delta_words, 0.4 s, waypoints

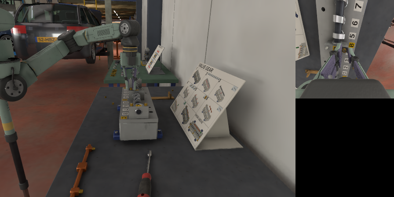R -75 238 865, 0 100 0, -97 0 -23, 16. Base. Camera 418, 1 33 94, 100 -2 0

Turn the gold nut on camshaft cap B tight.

R near 1 ccw 17 B500500500
